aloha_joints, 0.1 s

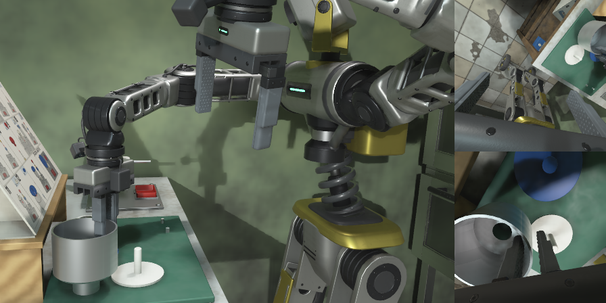R joints 90 -11 -103 44 99 -81 97, 520 75 112, 0 0 -100, -68 -74 0, 20. L joints 146 72 -124 93 -58 104 -136, 380 375 351, 0 -25 -97, 34 -91 24, 110. Torso joints 475. Base. Camera 544 894 416, -29 -94 -19, -96 29 4
[2.557, 1.251, -2.170, 1.629, -1.018, 1.812, -2.382, 1.00, 1.567, -0.193, -1.791, 0.774, 1.723, -1.414, 1.698, 0.18, 0.475, 0.000, 0.000, 0.000]

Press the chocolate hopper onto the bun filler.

[2.558, 1.249, -2.169, 1.626, -1.016, 1.815, -2.382, 1.00, 1.558, -0.200, -1.827, 0.764, 1.743, -1.385, 1.694, 0.18, 0.473, 0.000, 0.000, 0.000]
